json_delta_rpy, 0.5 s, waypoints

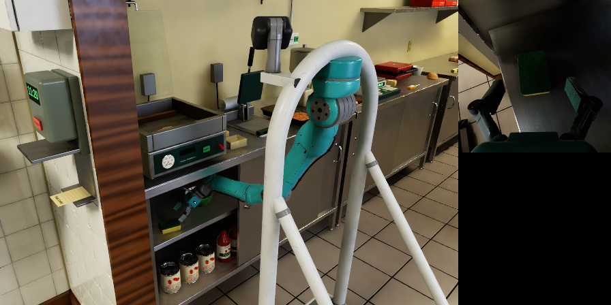R 952 195 614, 27 71 -66, 93 -36 -1, 96. Camera -333 1002 1590, 69 -61 -40, -66 -75 0

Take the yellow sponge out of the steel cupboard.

{"arm": {"position": {"x": 10.5, "y": 31.3, "z": -38.8}, "rotation": {"roll": -1.0, "pitch": -0.1, "yaw": 0.6}, "grip": 0.93}}
